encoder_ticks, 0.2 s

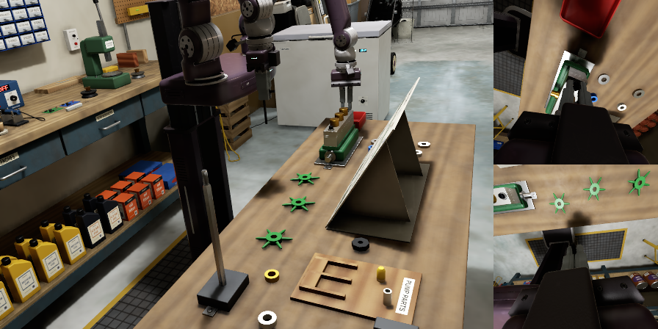R joints 16 -1 12 139 0 30 -20, 279 -250 1078, 0 0 -100, 8 -100 0, 5. L joints -9 32 23 110 1 15 112, 395 136 930, 0 0 -100, 97 23 0, 12. Torso joints 787. Base. Camera 777 -1276 1385, -45 80 -40, 89 45 -11
2225,2038,2181,3631,2050,2393,1819,5,1948,2413,2314,3295,2054,2217,3319,12,787,0,0,2048

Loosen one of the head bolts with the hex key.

2224,2037,2181,3631,2049,2393,1821,0,1949,2413,2317,3293,2053,2217,3654,0,787,0,0,2048
